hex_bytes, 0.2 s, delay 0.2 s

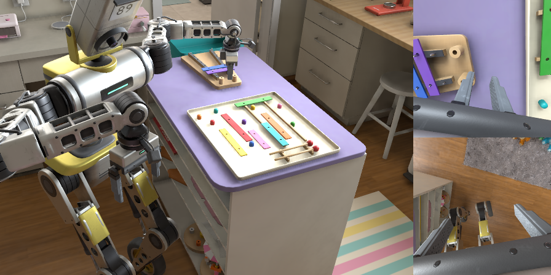R -150 701 800, 0 100 0, -62 0 -78, 110. L 116 854 1681, 0 100 9, 2 9 -100, 29. Base. Camera 1719, 1 58 82, 100 -2 0

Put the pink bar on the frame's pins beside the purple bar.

800800800800800800000930A7E7F47D5820A27BC9800800800
